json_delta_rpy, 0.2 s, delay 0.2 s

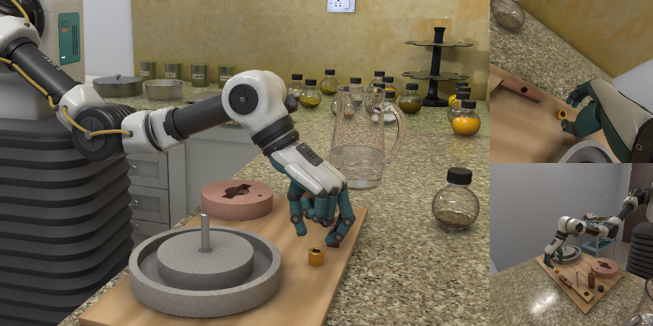R 681 -356 65, -1 0 -100, 98 -22 -1, 32, tips 15 23 124, 24 70 125, 6 70 125, -10 40 65, -21 39 59. Base. Camera 750 -1111 404, -22 93 -30, 97 24 1

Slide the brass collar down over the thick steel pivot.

{"arm": {"position": {"x": 0.3, "y": -0.2, "z": -4.0}, "grip": 0.35}}
